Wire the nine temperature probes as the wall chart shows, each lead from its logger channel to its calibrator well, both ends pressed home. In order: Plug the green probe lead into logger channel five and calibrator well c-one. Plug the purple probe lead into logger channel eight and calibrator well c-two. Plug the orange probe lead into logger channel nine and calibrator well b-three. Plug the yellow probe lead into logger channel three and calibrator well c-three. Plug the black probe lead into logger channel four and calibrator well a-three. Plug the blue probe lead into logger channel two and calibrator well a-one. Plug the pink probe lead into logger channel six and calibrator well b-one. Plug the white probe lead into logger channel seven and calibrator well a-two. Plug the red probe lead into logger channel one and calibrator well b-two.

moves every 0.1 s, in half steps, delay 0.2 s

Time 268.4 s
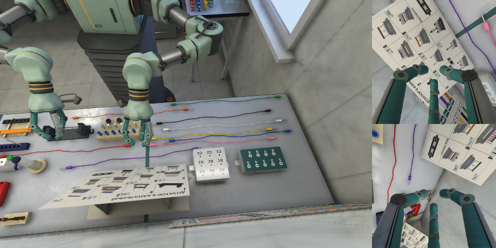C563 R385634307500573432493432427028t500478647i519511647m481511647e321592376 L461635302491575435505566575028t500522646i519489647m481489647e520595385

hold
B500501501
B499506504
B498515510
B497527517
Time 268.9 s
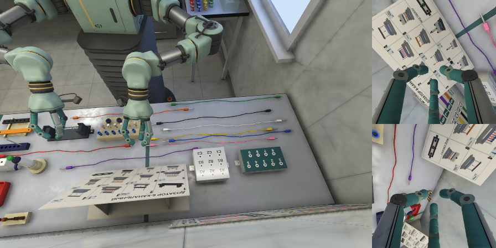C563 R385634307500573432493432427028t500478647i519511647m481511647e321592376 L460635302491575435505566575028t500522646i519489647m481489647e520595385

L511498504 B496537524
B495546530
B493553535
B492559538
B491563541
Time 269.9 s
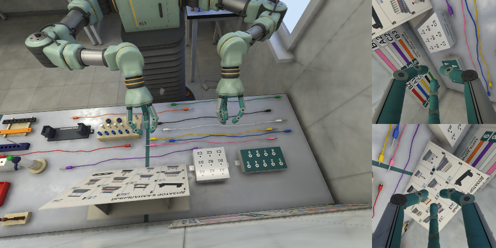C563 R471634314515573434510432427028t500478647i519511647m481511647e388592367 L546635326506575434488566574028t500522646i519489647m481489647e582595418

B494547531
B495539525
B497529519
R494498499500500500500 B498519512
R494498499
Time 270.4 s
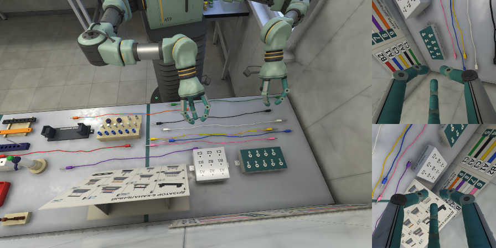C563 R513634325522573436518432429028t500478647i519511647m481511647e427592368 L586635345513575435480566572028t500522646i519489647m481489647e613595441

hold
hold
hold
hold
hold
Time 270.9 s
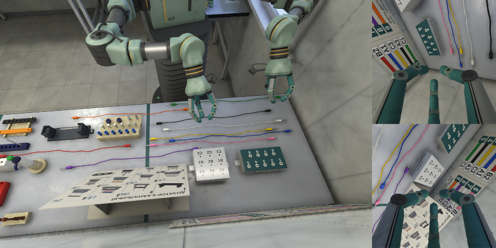C563 R517634326523574436519432429028t500478647i519511647m481511647e433592368 L590634348514575436479566572028t500522646i519489647m481489647e618595446

hold
hold
hold
hold
R494488511502498502500 L501486508502502498500
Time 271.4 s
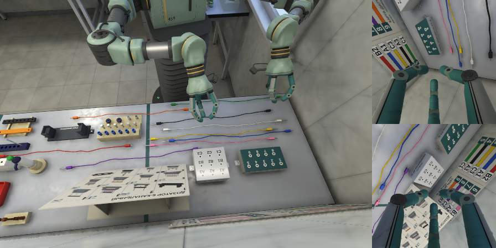C563 R518634326523574436519432429028t500478647i519511647m481511647e434592368 L591635348514575436479566572028t500522646i519489647m481489647e618595446

R492480521503496507500 L507478515507508495500
R486484536510488514500 L516478525514516488500
R480500547514480523500 L519492532521522483500
R474518554522472534500 L520506536528530478500
R474530556527466543500 L520516536535536474500
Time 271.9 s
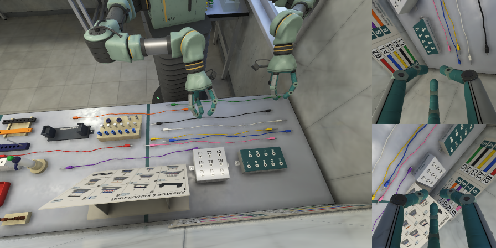C563 R517632330521577440526436428028t500478647i519511647m481511647e434589369 L593632351514578439486563577028t500522646i519489647m481489647e619593448

R476536559530462548500 L524522537540542468500
R477542561532460550500 L524526539542544467500
R475546561534458552500 L524530539545546465500
R477546561533458554500 L522530538545546465500
R475548561533458554500 L522532538545548465500
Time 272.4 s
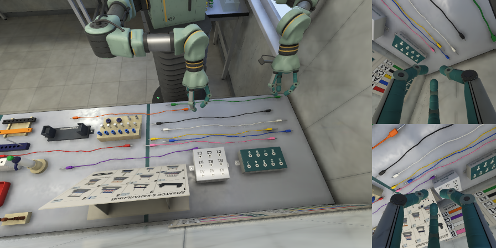C563 R511641344506592462563467430028t500478647i519511647m481511647e436585369 L598637359517589458523538590028t500522646i519489647m481489647e619590448

R477550561534460552500 L522534538545548465500
R477550561534460552500 L522536538545548465500
R478552559534458552500 L520536536545546465500
R476552559534458552500 L520536536545546465500
R476556559534458552500e583540514 L518538536545546465500
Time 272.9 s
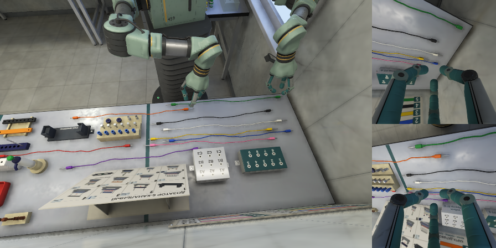C563 R505653358475595484587515452028t500478647i519511647m481511647e449585370 L604646368531593482560496580028t500522646i519489647m481489647e616589444

R476556557534458552500e582544518 L518538538545546465500
R476560557534458552500e583550523 L518538538545546465500
R474560554530462548500e577556523 L518538536545546465500
R473564552525468543500 L520542536545546465500
R472566546516478527500 L520546538544546467500
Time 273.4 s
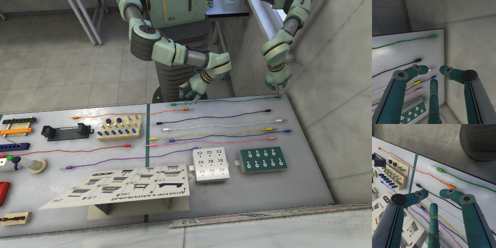C563 R500664369444583493583555487028t500478647i519511647m481511647e466592374 L609654376549587497576458550028t500522646i519489647m481489647e613592439

R472564536508488514500 L523552543540544468500
R474552522 L530564548528532476500
R480536513 L536576551515516486500
R489518506 L539576545
L533568534
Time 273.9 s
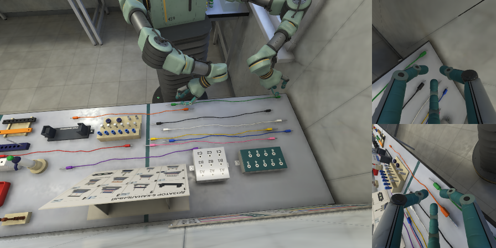C563 R494679378430571492570571508028t500478647i519511647m481511647e474603376 L617667386570571502571430504028t500522646i519489647m481489647e613599437

L523550520500500500500
L514534511
L505516505
hold
R498498502
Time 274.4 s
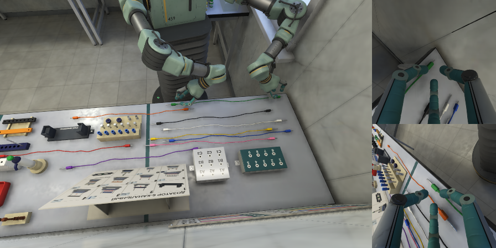C563 R493681379430571492570571507028t500478647i519511647m481511647e473605376 L623680391571570503570429502028t500522646i519489647m481489647e616609443

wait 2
R484506501500498500500 L506506501500498500500
R472516499500496500500 L516518503
R458528499500494500500 L522528504500496500500
R458534499500492500500 L524532502
R464532498e469540493 L520530503498498502500
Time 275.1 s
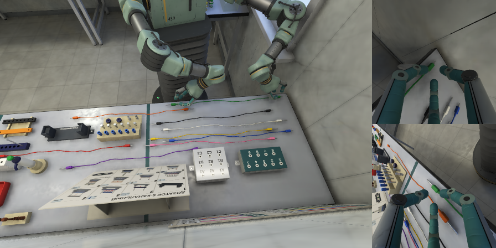C563 R491682379430571492570571508028t500478647i519511647m481511647e471606375 L625682391571571503571429503028t500522646i519489647m481489647e616610444

R476528500 L514524502
R484518499 L508516503
R492512501t500501500i499500500m501500500 L504510501t500497500i498501500m503501500
R494508501t500507498i492497497m508496497 Lt500494498i493503497m507504497
Rt500513494i484493492m516492492 L500506502t500488495i485507493m515508493
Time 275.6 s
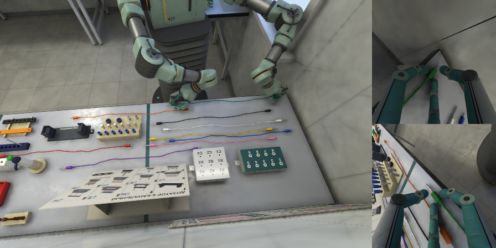C563 R484689378430571489570571511027t500478647i519510646m481510646e465613374 L629689392570571504571430504027t500522646i519490646m481490646e617615445

Rt500519491i477489487m523489487 Lt500482491i477511487m522511487
R498500500t500519490i477488485m523488485 L498500502t500482490i477512484m523512484
R498498502m522491485 Lt500487493i477510485m523510485
R498496502i478491486 L495494503t500490495m523509485
R500488502t500509495 L493488503t500492496
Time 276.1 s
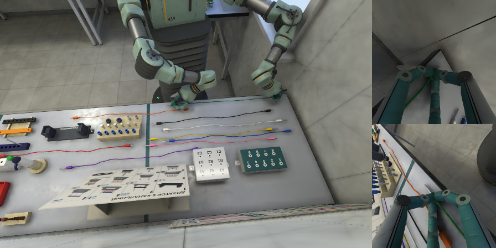C563 R484691378430571489570571511004t500493641i511503642m489502643e465614374 L630691391570571504571430504004t500508641i511497643m489497643e616615445

R504474501i478491485 L492476501i477508485m523508484
R513454496m522491485 L486456498
R520436491501502496500 L481438493500498502500i476508484m524508484
R530418477496508487500 L474420483496494513500
R539406462490516474500m522492485e478436488 L469406470491490527500
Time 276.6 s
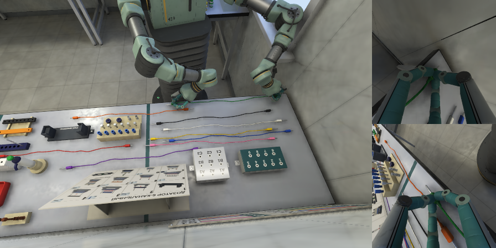C563 R485687378430571489570571510003t500494640i511502643m489502643e466611374 L628687392570571504571430504003t500506640i511498643m489498643e617614445

R549402441485524459500 L460396450487488542500t500493496
R553406426481530446500 L453396431483486554500
R556416410478534439500 L449406410481482562500i476507484m524507484
R557426402478536437500 L447418395481482564500
R558436396478536437500 L444434387481482566500
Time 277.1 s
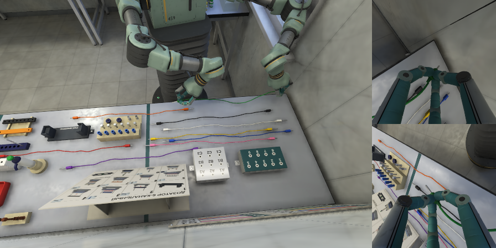C563 R494670370443581491582558499003t500494640i511502643m489502643e460596371 L622670385556583503582444512003t500506640i511498643m489498643e618602445

R561444395476536437500i477492484e455528492 L445446385479482563500m525507483
R561450393476534437500 L448460392481484553500i475507483
R561458393477534435500 L454470403485488542500
R562464389477534435500 L459478418490494525500t500494497
R564472389477536435500m523492485 L465482433
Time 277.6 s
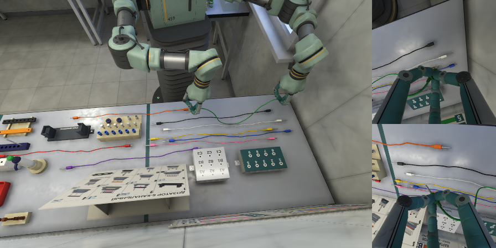C563 R510654345488598485593506465003t500494640i511503643m489502643e448597369 L608654358506600493595497532003t500506640i511497643m489497643e609598433

R564482387476536437500 L472488452498498502500i475506483
R564494389476534439500 L481492468m525506483
R562514397477530445500t500507496 L488494486i474506483m526506483
R558532409481524456500
R546552433489514472500 Lt500495497
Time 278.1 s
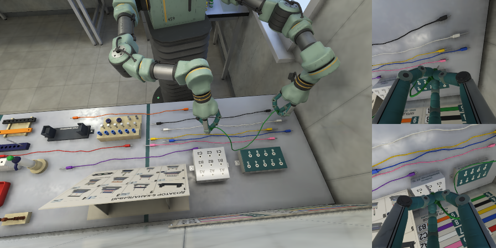C563 R526648318528590466571457444003t500494640i511503643m489502643e447607369 L601652343495599489593509534003t500506641i511497643m489497643e596598420

R532560457 Li474507482m526507482
R515558482497502495500
R507544495 L497496504
R500524502 Lt500496498
Li473507482
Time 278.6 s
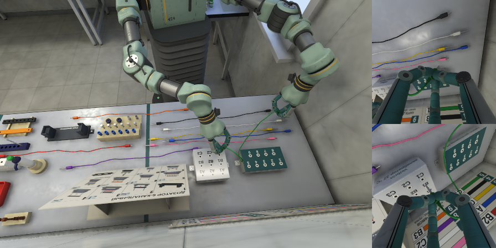C563 R536658303541580456554440441003t500494640i511503643m489502643e455617372 L600651342495599489593509535003t500506641i511497643m489497643e595597419

Rm523493485 Lm527507482
hold
hold
Ri476493484 Li473506481m527506481
hold
R497496506 L495496507t500497498
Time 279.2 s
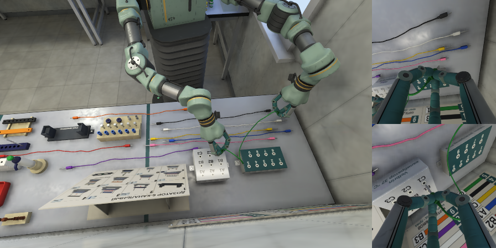C563 R536662302541579455554439441003t500494640i511503643m489502643e455619372 L601651342495599489593509535003t500506641i511497643m489497643e595597419

hold
Lt500497499
Li472506481
R497496504 Lm528506481
hold
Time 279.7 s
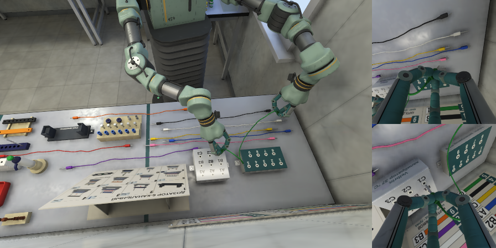C563 R536662303541579455554439441003t500494640i511503643m489502643e455619372 L600651342495599489593509535003t500506641i511497643m489497643e596597420

Li472507480
R497500506 Lm528506480
R497504508 Lt500498499
R497506508m524493484
R497506504
R498506500
R498508498 Li471506480
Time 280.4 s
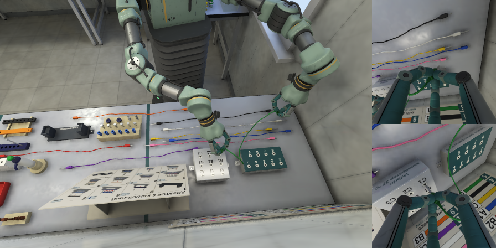C563 R536663303541579455554439441003t500494640i511503643m489502643e455619372 L600651342495599489593509535003t500506641i511497643m489497643e596597420

R498508500
R497508504
R495506503i476492483 Lt500499499
hold
Lt500499500
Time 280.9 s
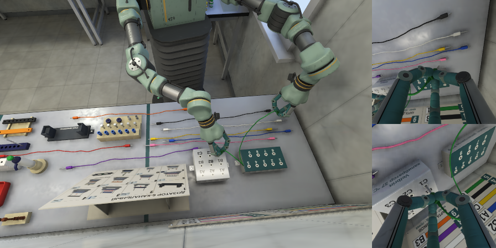C563 R536665302541580455554439441003t500494640i511503643m489503643e456620373 L600651342495599489593509535003t500506641i511497643m489497643e596597420

hold
hold
R497504504 Lm529506480
R497512504t500506497
R497518504
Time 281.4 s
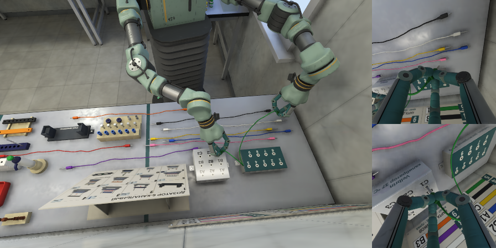C563 R536666303541580455554439441003t500494640i511503643m489503643e456621373 L600651342495599489593509535003t500506641i511497643m489497643e595597420

R495520503i475493483
R495524503 L497498504t500499500m529505480
R495522503
R495520503500500500500i475492483
Li471505480
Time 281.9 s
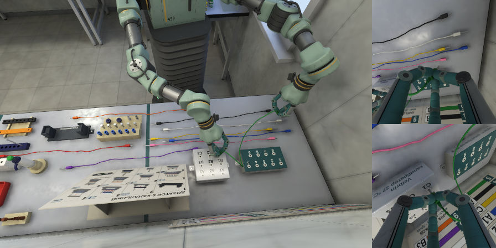C563 R536668303541579455554439442003t500495640i511503643m489503643e456623373 L600651342495599488593509535003t500506641i511497643m489497643e595597420

hold
hold
Lt500500501
Ri475492482
hold
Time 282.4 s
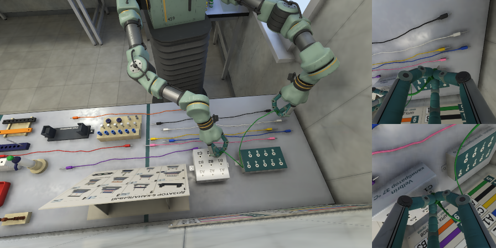C563 R536670303541579455553439442002t500495640i511504643m489503643e456624373 L600651342495599489593509535003t500506641i511497643m489497643e595598420

R496512501
R496518501
R495524503
R495524503t500504498
R495520503
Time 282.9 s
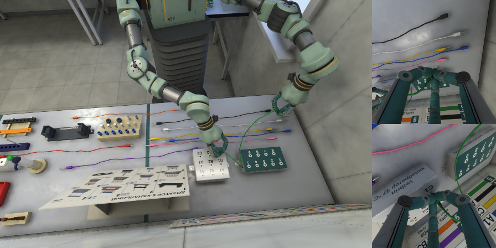C563 R536671303541579455553439442002t500495640i511504643m489503643e456624373 L600651342495599488593509535003t500506642i511497643m489497643e595598420

Lt500501500
Lm529504480
Ri474491482m524491483
hold
hold
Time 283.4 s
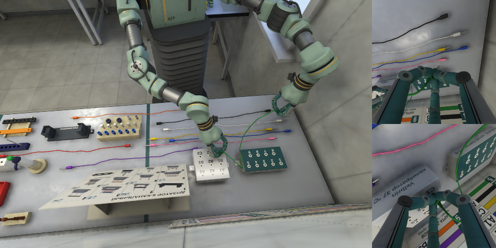C563 R536672303542579454553438442002t500496640i511504643m489504643e456625374 L600651343495599488593509535003t500507642i511497643m489497643e595598419

R497504504500500500500t500502499i480492487m519493488 L498488502i471504480
R497496504t500501500i493498497m507498497 L498478502
R497494504t500499500i501500500m499500500 L498466502m529504481
R497492504t500498500i502501500m499501500 L495462503
R495484505t500497500i502502500m498502500 L497466506t500501501
R490470508m498502500 L497472506
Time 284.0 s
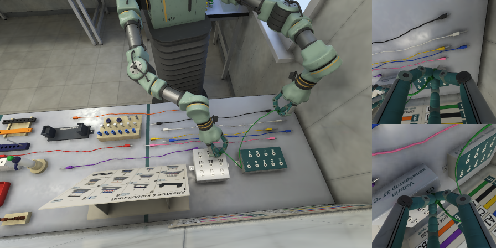C563 R536672303542579454553438442004t500495641i512504643m488504643e455625374 L600649342495599489593509535004t500507642i511497643m489497643e595596419

R482452513t500498500
R469438517500496502500e464470486 L495490503
R450432520499486516500t500493503i502502501m498502501
R435434521501474531500t500490504i503504502m497504502
R424444519502462547500t500490505i504504503m496504503
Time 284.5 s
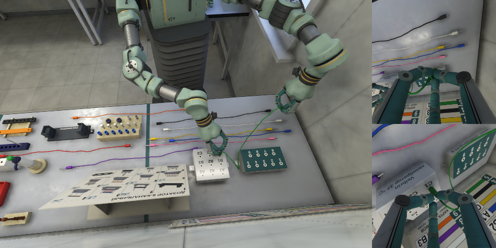C563 R533665305542579454554438442010t500491640i514506643m486506643e450622372 L601644342495599489593509535004t500508642i511497643m489497643e595593419

R416458516503456555500t500493503
R413470511502452559500t500496502i502502501m498502501
R409480509502452561500
R410488505502452561500t500498501i501501500
R408496502502452561500
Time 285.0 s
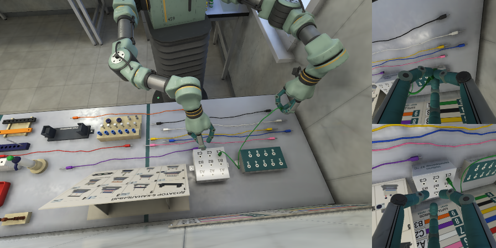C563 R519655308527589463581458458024t500480646i518510646m482510646e444610369 L600644342495599489593509535004t500508642i511497643m489497643e594593419

R407500498502452559500
R408502494502454559500
R408506490502454559500
R411508485502454561500
R412512481502452561500
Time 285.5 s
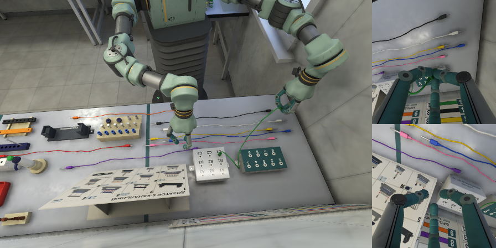C563 R495654308493595469600506497027t500478647i519511646m481511646e442604368 L600644342495599489593509535004t500508642i511497643m489497643e594593419

R413512477502452561500 Lm529503481
R415514475502452559500
R416516471500454559500
R414516467501458553500
R415518465500464547500
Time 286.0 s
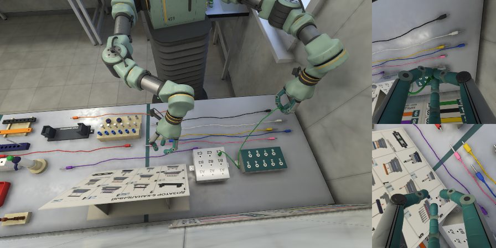C563 R475657303463585461580550532027t500478647i519511646m481511646e440606368 L600644342495599489593509535004t500508642i511497643m489497643e595593419

R419516464501476531500
R429516465499486516500
R444508470
R461506481
R479502490
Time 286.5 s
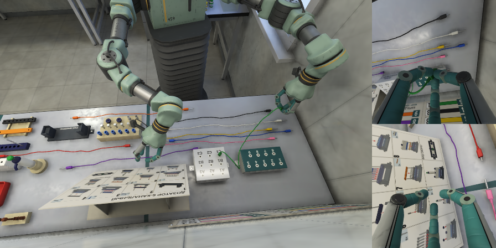C563 R457660294449571451551570549027t500478647i519511646m481511646e433611369 L600644342495599489593508535004t500508642i511497643m489497643e595593419

hold
hold
R499496504
hold
B500500499
B504499492
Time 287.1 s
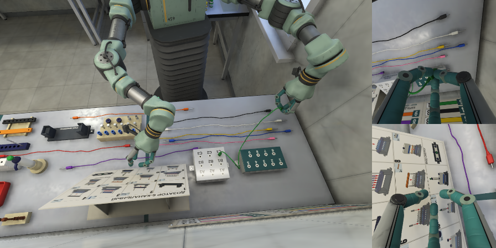C563 R452662291449571451551571549027t500478647i519511646m481511646e430611369 L600644342495599489593508535004t500508642i511497643m489497643e595593419

B510498477
B518497460
R496504497 B524495445
B529493435
B532492428
